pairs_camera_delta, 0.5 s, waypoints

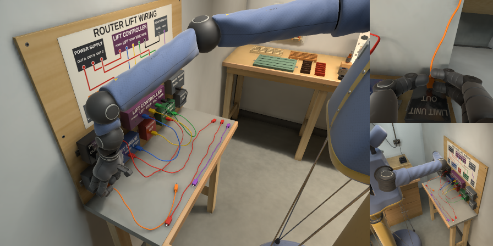R -277 229 850, -23 72 66, -45 52 -73, 5, tips 0 -17 160, 15 7 162, -15 14 162. Base. Camera 768, 0 -81 -58

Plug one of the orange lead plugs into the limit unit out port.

position x=-16 y=-6 z=+7 rotation rx=+0.0 ry=+0.0 rz=+0.1 grip=-5 thumb thumb_x=+0 thumb_y=+28 thumb_z=-21 index index_x=+0 index_y=-25 index_z=-18 middle middle_x=+0 middle_y=-25 middle_z=-16 | base forward=+0 left=+0 turn_left=+0.0
